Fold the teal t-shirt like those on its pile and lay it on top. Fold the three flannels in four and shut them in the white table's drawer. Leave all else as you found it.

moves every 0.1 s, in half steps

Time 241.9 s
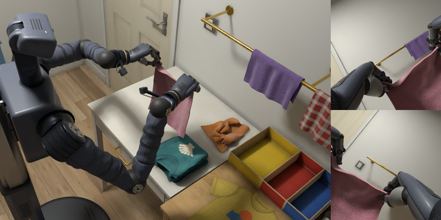C544 R535720505540567562544426552000t515539625i518552626m503548626r487547621l472549609e486776431 L504720543569568526441573467000t516461625i525450626m504452625r488453622l472451609e418737587

E546555
E570584
E581597
E574587
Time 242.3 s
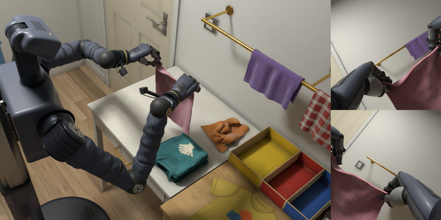C544 R535720505540567562544426552000t515539625i518552626m503548626r487547621l472549609e486776431 L504720543569568526441573467000t516461625i525450626m504452625r488453622l472451609e418737587

E550559
hold
hold
hold
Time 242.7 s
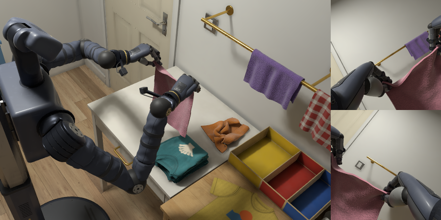C544 R535720505540567562544426552000t515539625i518552626m503548626r487547621l472549609e486776431 L504720543569568526441573467000t516461625i525450626m504452625r488453622l472451609e418737587

hold
hold
hold
hold
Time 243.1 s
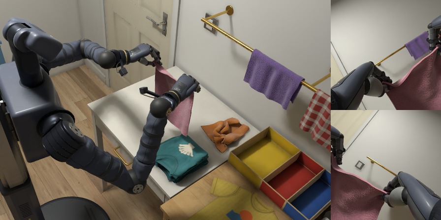C544 R535720505540567562544426552000t515539625i518552626m503548626r487547621l472549609e486776431 L504720543569568526441573467000t516461625i525450626m504452625r488453622l472451609e418737587

hold
hold
hold
hold
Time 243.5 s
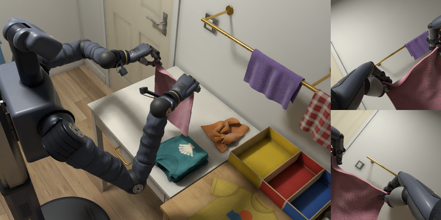C544 R535720505540567562544426552000t515539625i518552626m503548626r487547621l472549609e486776431 L504720543569568526441573467000t516461625i525450626m504452625r488453622l472451609e418737587

hold
hold
hold
hold
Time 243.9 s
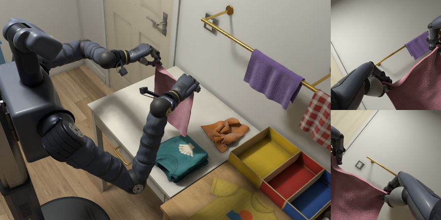C544 R535720505540567562544426552000t515539625i518552626m503548626r487547621l472549609e486776431 L504720543569568526441573467000t516461625i525450626m504452625r488453622l472451609e418737587

hold
hold
hold
R496500504499500501500 L496502504499500501500
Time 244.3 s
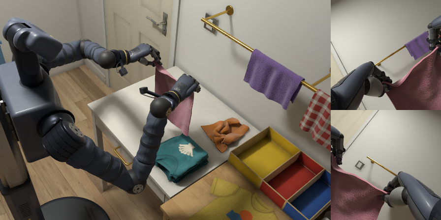C544 R535720505540567562544426552000t515539625i518552626m503548626r487547621l472549609e486776431 L504720543569568526441573467000t516461625i525450626m504452625r488453622l472451609e418737587

R478508526493500510500 L479508527493500510500
R458516552485500519500 L460516553485500519500
R446518566481500523500e524470538 L446520566481500523500
R445518567481500523500e537458520 L442520567481500523500
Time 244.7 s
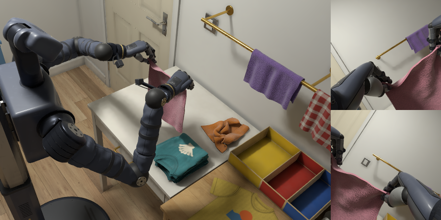C544 R527723514532577555552437558000t515539625i518552626m503548626r487547621l472549609e488772438 L496723552560577519433563460000t516461625i525450626m504452625r488453622l472451609e408737593

R447520560481500523500e536456524 L444518563481500523500
R445520556479500525500e530456535 L447520557482500525500
R444520557482500525500e530450535 L447520557482500525500
R442520558482500525500e530448532 L444520560481500523500
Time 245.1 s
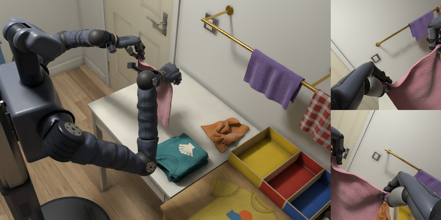C544 R516727525519588544561454565000t515539625i518552626m503548626r487547621l472549609e495762444 L485728563548587509424546454000t516461625i525450626m504452625r488453622l472451609e390734599

R442520558481498523500e527444535 L441520560479500525500
R441518557481498523500e522442539 L440518558481500523500
R437518555484500521500e520442536 L438518557485500519500
R431518555488500516500e519444529 L432518557488500516500
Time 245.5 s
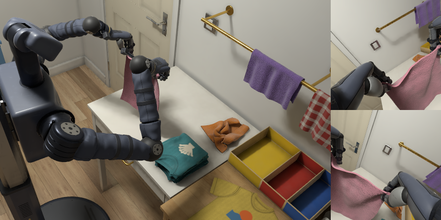C544 R501733539502595530567477570000t515539625i518552626m503548626r487547621l472549609e500750452 L470733577531595495418524448000t516461625i525450626m504452625r488453622l472451609e371730602

R425518555491500514500e514442530 L424518556491500514500
R420518555490498512500e508438539 L418518556490500512500
R414518552490498512500e502436544 L416518553490500512500
R416518547491500514500e497432547 L416518550490500512500
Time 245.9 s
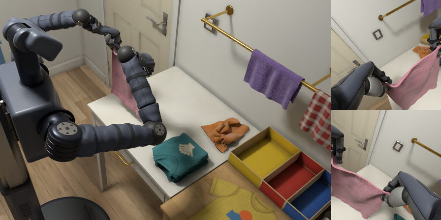C544 R486737549493597523568487572000t515539625i518552626m503548626r487547621l472549609e502736460 L455737587522597488416513447000t516461625i525450626m504452625r488453622l472451609e346720598

R420518543491500514500e492434545 L420520543491500514500
R428518537491500514500e485450543 L425520536489500515500
R434520528491500514500e480472540 L434520528488500514500e442444461
R441522522490500512500e482474533 L442522523490500512500e459460467
